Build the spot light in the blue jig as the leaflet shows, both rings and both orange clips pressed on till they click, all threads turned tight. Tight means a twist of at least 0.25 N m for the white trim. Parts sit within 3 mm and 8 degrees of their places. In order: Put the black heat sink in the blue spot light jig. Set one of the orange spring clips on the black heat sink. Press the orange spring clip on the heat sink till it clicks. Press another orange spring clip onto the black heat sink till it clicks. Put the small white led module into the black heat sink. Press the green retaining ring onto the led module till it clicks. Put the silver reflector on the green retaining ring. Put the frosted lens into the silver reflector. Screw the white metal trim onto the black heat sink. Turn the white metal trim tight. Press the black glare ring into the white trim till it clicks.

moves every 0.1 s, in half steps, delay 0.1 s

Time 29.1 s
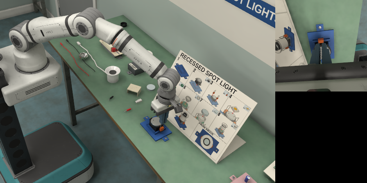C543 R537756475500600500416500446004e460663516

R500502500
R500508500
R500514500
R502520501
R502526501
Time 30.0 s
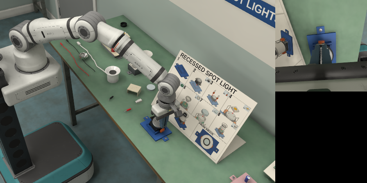C543 R538762475500600500416500446004e462666516

R498530506
R495524509
R492510510
R492496510
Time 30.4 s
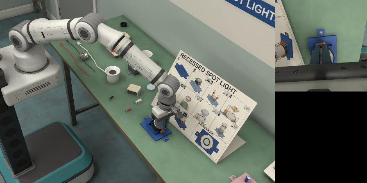C543 R538764474501600499416500446004e462667515

R493484508
R494474506
R495470503
R496472501500500500523
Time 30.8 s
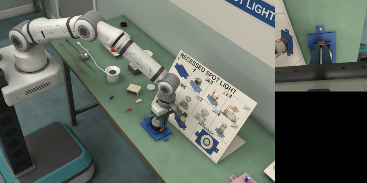C543 R537761475500600500416500446004e461665516

R498482499
hold
hold
hold
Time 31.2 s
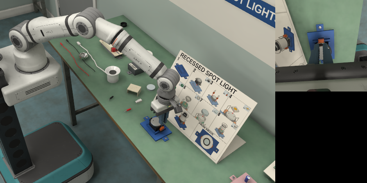C543 R537757476500600500416500446008e460663516

hold
hold
hold
hold
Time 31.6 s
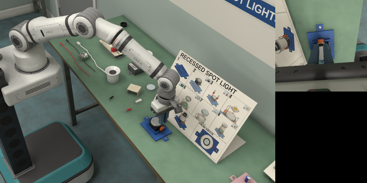C543 R537757476500600500416500446010e460663516

hold
hold
hold
hold
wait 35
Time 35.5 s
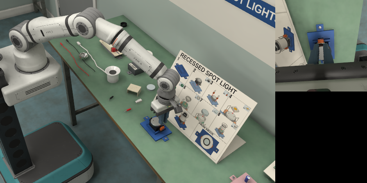C543 R537757476500600500416500446010e460663516

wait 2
R500502500
R500516500
R500530500
R500540500
R500540500
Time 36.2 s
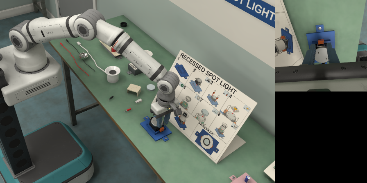C543 R537762476500600500416500446027e461665516

R500538500
R502532501
R500520500
hold
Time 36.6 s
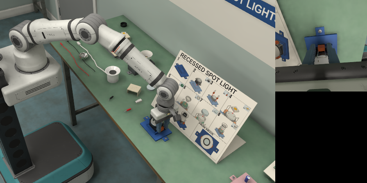C543 R537769476500600500416500446027e463669515

hold
R500498500500500500473
hold
hold
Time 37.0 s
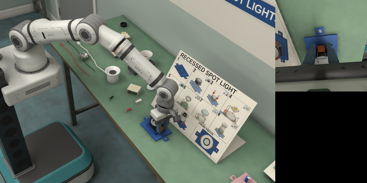C543 R537769476500600500416500446021e463669515

R500500500
hold
R500494500
R500488500
hold
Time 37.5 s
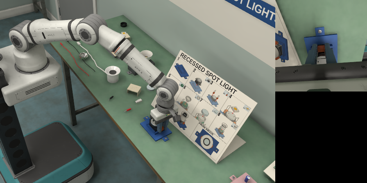C543 R537768476500600500416500446018e463669515

hold
R500500500
hold
R500498500
R500490500
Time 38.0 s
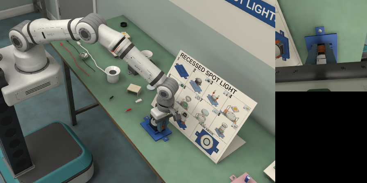C543 R537767476500600500416500446018e462668515

R500482500
R500480500
R500482500
R500488500
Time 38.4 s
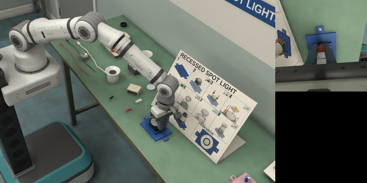C543 R537764476500600500416500446018e462666516

hold
hold
hold
R500508500
R500516500
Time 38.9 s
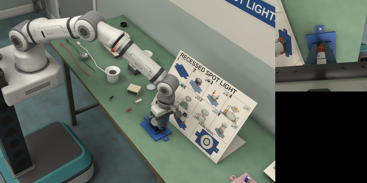C543 R537763476500600500416500446018e462666516

R501520498
R501518498
R500516500
R500516500500498500510
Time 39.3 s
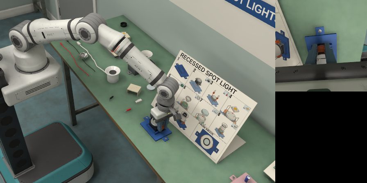C543 R537767475500600500416500446018e462668515

R500510500500498500509
hold
hold
R500496500
R500484500
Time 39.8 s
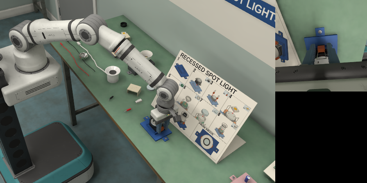C543 R537769475500600500416500445027e463669515

R500468500
R498456499
R498454499
R500456500
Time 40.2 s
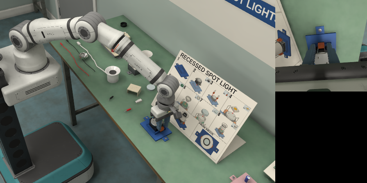C543 R537762475500600500416500445027e461665516

R500466500
R500480500
hold
hold
